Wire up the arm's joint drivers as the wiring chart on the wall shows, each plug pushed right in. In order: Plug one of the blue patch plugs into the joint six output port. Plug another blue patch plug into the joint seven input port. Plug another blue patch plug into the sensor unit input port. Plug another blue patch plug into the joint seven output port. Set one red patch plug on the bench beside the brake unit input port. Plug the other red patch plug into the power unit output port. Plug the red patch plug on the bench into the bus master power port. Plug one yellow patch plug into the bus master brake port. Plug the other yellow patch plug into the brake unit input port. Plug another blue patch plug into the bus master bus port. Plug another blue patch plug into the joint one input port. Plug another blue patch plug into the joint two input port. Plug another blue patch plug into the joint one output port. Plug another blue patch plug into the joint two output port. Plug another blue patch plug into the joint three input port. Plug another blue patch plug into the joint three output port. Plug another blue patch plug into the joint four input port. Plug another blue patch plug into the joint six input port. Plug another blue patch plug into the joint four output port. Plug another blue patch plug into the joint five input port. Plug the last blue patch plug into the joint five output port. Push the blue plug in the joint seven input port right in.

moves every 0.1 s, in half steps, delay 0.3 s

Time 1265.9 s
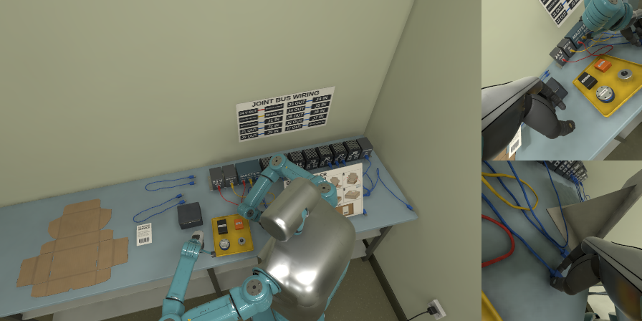C551 R521870434508597479593500536003t515533624i516558625m507544571e539794477 L441831392500600500508500400015t515474624i515432625m506457574e432779297

R498464530500518500500m500500497e524470522
R497462552500528500500e538466529
R496466571500542500500e553468535
R495468587500552500500m500500497
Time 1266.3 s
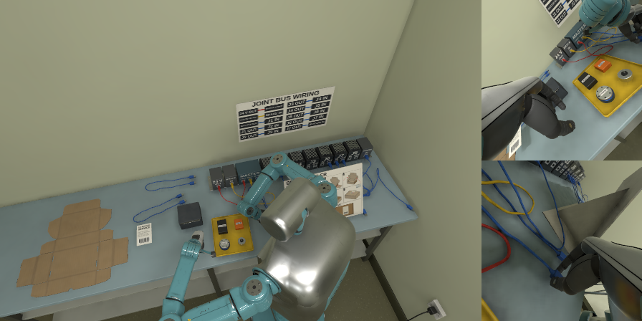C551 R521865435507597479594500533003t515533624i516558625m506544568e540791479 L441831392500600500508500400015t515474624i515432625m506457574e432779297

R495468597500558500500
R496470600500560500500
R494470601501560498500
R494470599501560498500
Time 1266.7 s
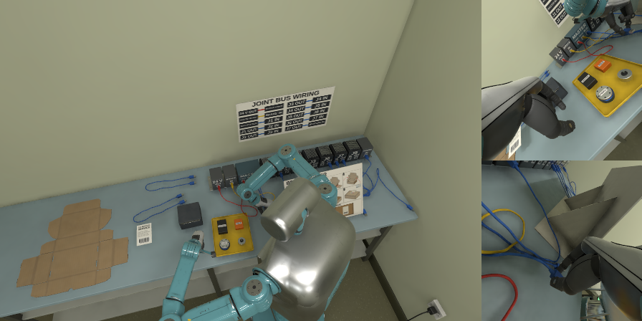C551 R519858450501598478600500504003t515533624i516558625m507544566e551784486 L441831392500600500508500400015t515474624i515432625m506457574e432779297

R495474590500560500500e536484508
R496478578500560500500e530486506
R496484561502560501500e528492505
R499492543502560501500e533498506
